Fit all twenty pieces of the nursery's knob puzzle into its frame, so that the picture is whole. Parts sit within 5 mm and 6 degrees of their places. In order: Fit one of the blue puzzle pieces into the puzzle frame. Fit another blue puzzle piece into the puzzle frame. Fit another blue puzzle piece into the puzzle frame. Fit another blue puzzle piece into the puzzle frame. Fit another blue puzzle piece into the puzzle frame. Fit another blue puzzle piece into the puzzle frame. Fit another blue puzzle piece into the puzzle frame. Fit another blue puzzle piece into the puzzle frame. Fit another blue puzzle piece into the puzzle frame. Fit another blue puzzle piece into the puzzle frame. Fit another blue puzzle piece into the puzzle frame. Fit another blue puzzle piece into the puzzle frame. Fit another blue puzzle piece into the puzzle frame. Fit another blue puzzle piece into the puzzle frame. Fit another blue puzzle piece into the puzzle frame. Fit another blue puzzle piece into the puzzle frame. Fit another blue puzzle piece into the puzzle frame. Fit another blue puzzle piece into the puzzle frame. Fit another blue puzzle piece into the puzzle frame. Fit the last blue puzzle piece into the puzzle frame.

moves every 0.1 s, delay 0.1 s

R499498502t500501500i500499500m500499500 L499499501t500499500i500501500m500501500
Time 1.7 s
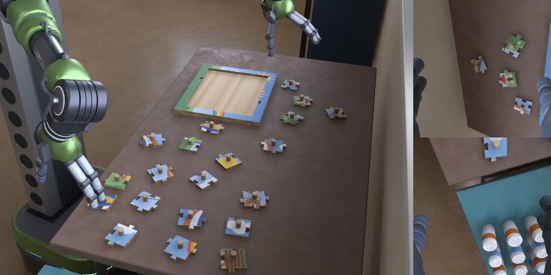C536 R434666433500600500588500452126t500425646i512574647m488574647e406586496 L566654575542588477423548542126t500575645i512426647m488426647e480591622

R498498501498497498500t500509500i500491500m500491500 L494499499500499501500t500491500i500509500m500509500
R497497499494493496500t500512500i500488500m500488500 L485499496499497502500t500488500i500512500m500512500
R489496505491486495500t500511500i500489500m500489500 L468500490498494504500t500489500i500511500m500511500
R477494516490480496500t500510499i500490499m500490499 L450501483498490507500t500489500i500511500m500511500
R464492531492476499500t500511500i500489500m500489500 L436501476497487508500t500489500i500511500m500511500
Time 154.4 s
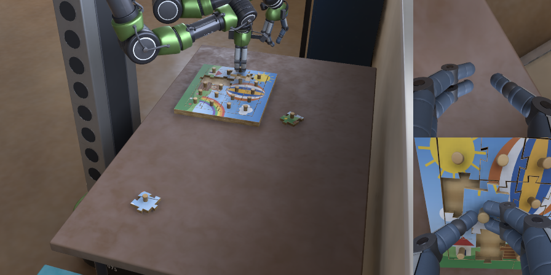C536 R536699634500600499489499401006t500487645i512510647m488509647e459650579 L569697680500600500585500552018t500519646i512483647m488483647e470655660

R504514510
R501510502
R500505500
hold
hold
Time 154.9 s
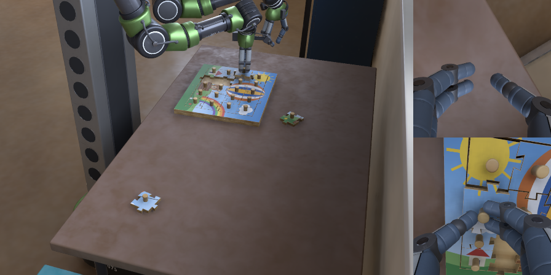C536 R538704638500600500493500400006t500487645i512510647m488509647e461649580 L569697680500600500585500552018t500519646i512483647m488483647e470655660

hold
R499499499502500498500
R499499498505501496500
R498500498
R498502498
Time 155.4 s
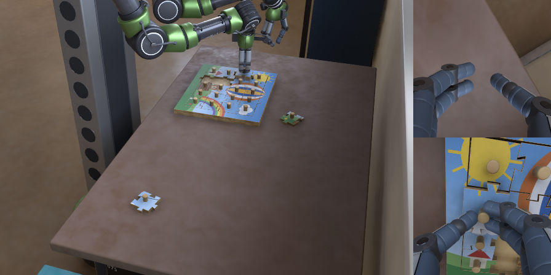C536 R538704638503600504492504400006t500487645i512510647m488509647e459650579 L569697680500600500585500552018t500519646i512483647m488483647e470655660

R499503499
R499504500
R499504500
R499504500
hold
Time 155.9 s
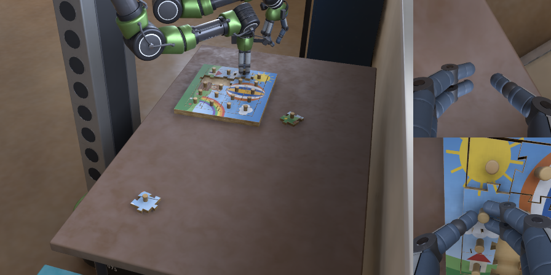C536 R538706638503600504492505400006t500487645i512510646m488509647e458650578 L569697680500600500585500552018t500519646i512483647m488483647e470655660

hold
hold
hold
hold
hold
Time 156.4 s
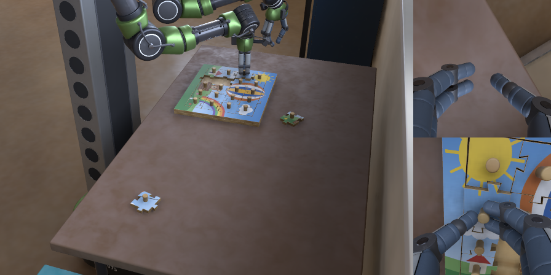C536 R538706638503600504492505400006t500487645i512510646m488509647e458650578 L569697680500600500585500552018t500519646i512483647m488483647e470655660

R499500498
hold
hold
hold
hold
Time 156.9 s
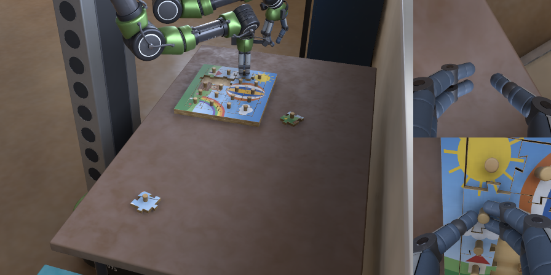C536 R538706638503600504492505400006t500487645i512510646m488509647e458650578 L569697680500600500585500552018t500519646i512483647m488483647e470655660

R499494500
R499490500
hold
hold
hold
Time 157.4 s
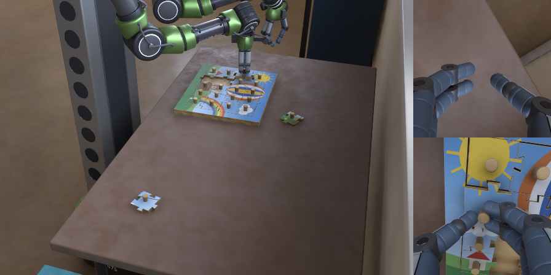C536 R538704638503600504492505400006t500487645i512510646m488509647e458650578 L569697680500600500585500552018t500519646i512483647m488483647e470655660

hold
R499500499505500502500
R499501498509501504500
hold
R499502498
R499503500
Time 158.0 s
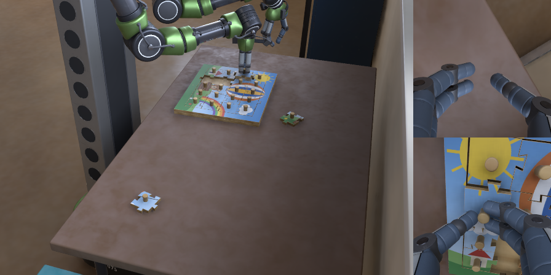C536 R538704637500599512491512401006t500487645i512510646m488509647e458651577 L569697680500600500585500552018t500519646i512483647m488483647e470655660

R499504500i500499500m500499500
R499504500
R499504499
R499503499
hold
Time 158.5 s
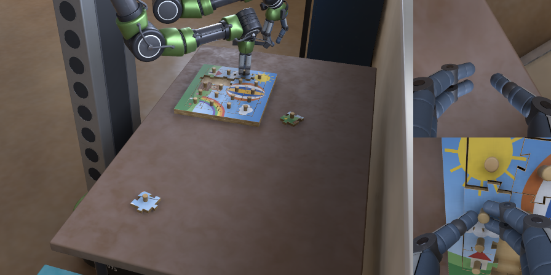C536 R538706637500599512491512401006t500487645i512510647m488509647e458651577 L569697680500600500585500552018t500519646i512483647m488483647e470655660

hold
hold
R499501500
R500503500500500501500
R500503500t500501500m500499500
Rt500499500i500501500m500501500
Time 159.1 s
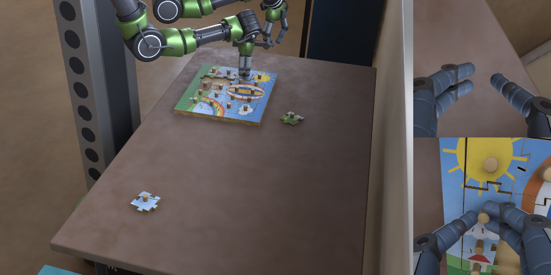C536 R538707637499599512491512401006t500487645i512510647m488509647e459650577 L569697680500600500585500552018t500519646i512483647m488483647e470655660

Rt500497500i500503500m500502500
Rt500496500i500504500m500504500
Rt500495500i500505500m500505500
Rt500498500i500505500m500506500
Rt500499500
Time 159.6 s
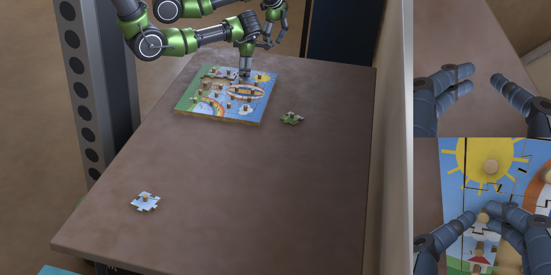C536 R538708637499599512491512401014t500482645i512514647m488513647e459650577 L569697680500600500585500552018t500519646i512483647m488483647e470655660

hold
hold
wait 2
R499497500
R499491500
R499484499
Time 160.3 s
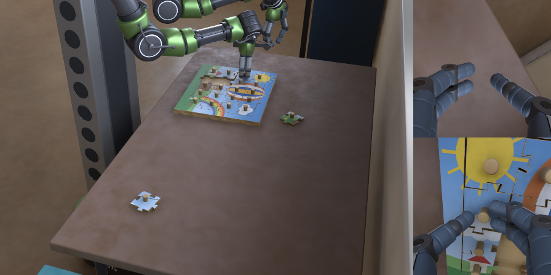C536 R538707637499599512491512401017t500482645i512517647m488517647e459650577 L569697680500600500585500552018t500519646i512483647m488483647e470655660

R498480494500497499500
R498479485500493499500 L499499498
R498485466499484498500 L499499490500499500500
R497491447499475497500 L500500479500497500500
R496497430499467496500 L500500459500495500500
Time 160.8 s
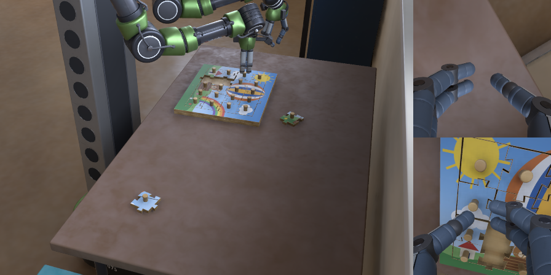C536 R538700628499599511507511401017t500482645i512517647m488517647e459651574 L569697677500600500585500553018t500519646i512483647m488483647e470655660

R494499422499463496500 L501501440500492500500
R496500421499463494500 L502501426500490500500
R501500423499465491500 L502501419500489500500
R515500427497470484500 L502502416500488500500
R529500429496474476500 L502502415499488500500
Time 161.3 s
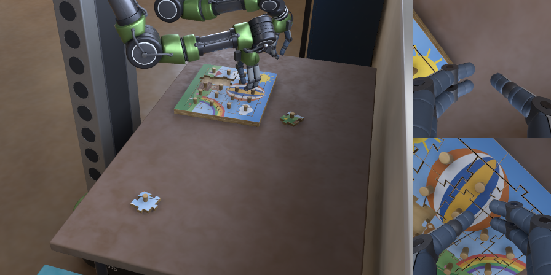C536 R539700596506599511555506417017t500482645i512517647m488517647e459651567 L570698648500600501576500565018t500519646i512483647m488483647e476656663

R536500426491474471500 L502502415499488500500
R535500420486470469500 L502501416499488500500
R526499412478462471500 L501501416499488500500
R513499406471455476500 L501501416499488500500
R493499402465447486500 L501501415499488500500
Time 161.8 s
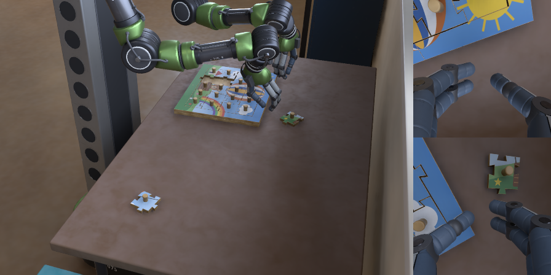C536 R552700561543590503581463455018t500482645i512517647m488517647e457652561 L571699612500600500564500577018t500519646i512483647m488483647e493655652

R473500401462443497500 L502501416499488500500
R450499405465444509500 L502503418499489500500
R431499412470448520500 L502505424499490500500
R414498425479455527500 L501507439500492500500
R404499438487463531500 L500507457500494500500
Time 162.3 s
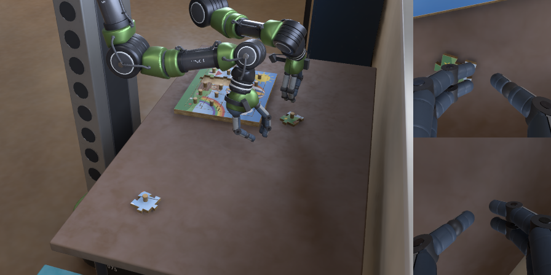C536 R532700522534594496586471541018t500482645i512517647m488517647e447654559 L572701579500600501551499586018t500519646i512483647m488483647e508646630

R398499453497471530500 L499505477499496500500
R399499463503475528500 L499502490
R412499460503473520500
R428499451501467511500 L500499501
R438499443498462504500
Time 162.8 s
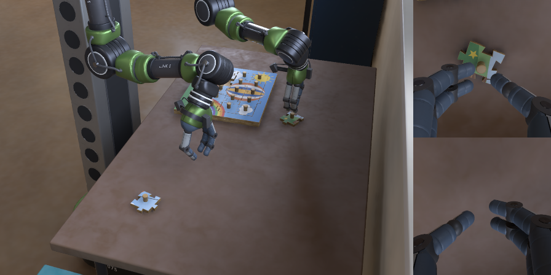C536 R492700503502600503566496575018t500482645i512517647m488517647e432656563 L572703572500600500548500588018t500519646i512483647m488483647e510644625

R442500440497460501500
R443502441496461500500
R445504445496463499500
R455505456496470499500
R467505469497478500500
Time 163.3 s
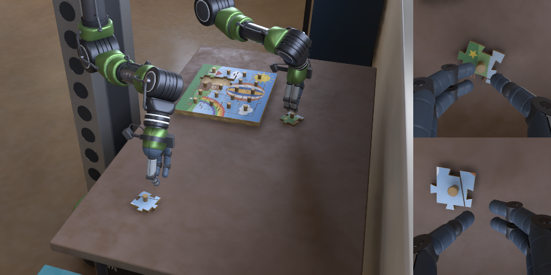C536 R469701480500600502517498598018t500482645i512517647m488517647e427656569 L572702572500600500548500588018t500519646i512483647m488483647e510644625

R481504482497487500500
hold
hold
hold
hold
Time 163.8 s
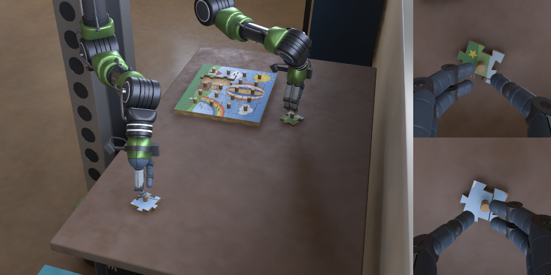C536 R464702475500600500506500600018t500482645i512517647m488517647e427656570 L572702572500600500548500588018t500519646i512483647m488483647e510644625

hold
hold
R500499502 L500500502
hold
R500499502
R500499502
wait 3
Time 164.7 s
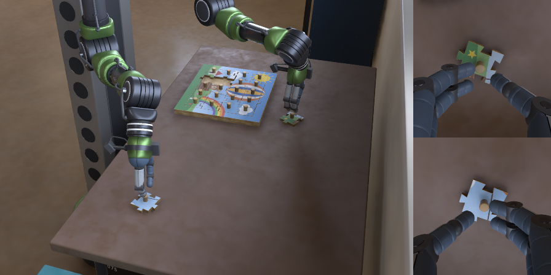C536 R465702476500600500506500600018t500482645i512517647m488517647e427656570 L572703573500600500548500588018t500519646i512483647m488483647e510644625

L499506501
L499513502
L499519502
L499519502
L500514501
hold
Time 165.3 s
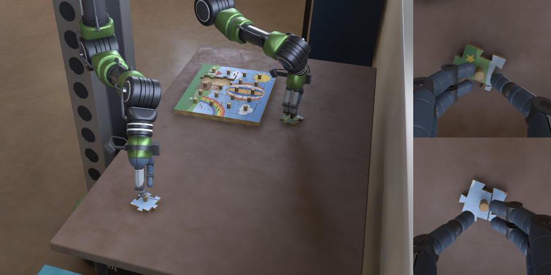C536 R465702476500600500506500600018t500482645i512517647m488517647e427656570 L572709573500600500548500588018t500519646i512483647m488483647e510644625

hold
Lt500495500i500504500m500504500
L499499501t500494500i500505500m500505500
Lt500494500m500505500
Lt500494500i500505500m500505500
